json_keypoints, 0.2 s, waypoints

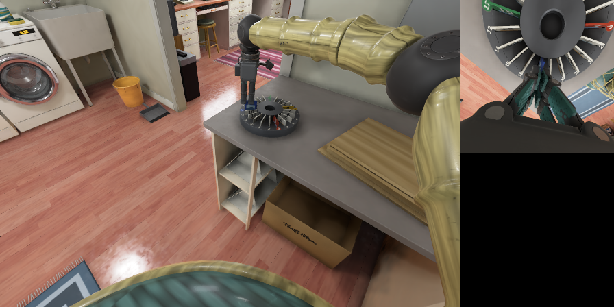R 749 386 847, -2 -1 -100, -90 -43 3, 2. Camera 138 46 1247, 58 40 -71, 56 -83 -1
{"arm": {"points": [752.1, 387.7, 966.8, 759.5, 390.9, 846.5, 739.3, 381.2, 847.1]}}

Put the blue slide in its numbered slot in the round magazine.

{"arm": {"points": [752.1, 388.3, 960.0, 758.3, 390.9, 839.8, 740.3, 382.3, 840.3]}}
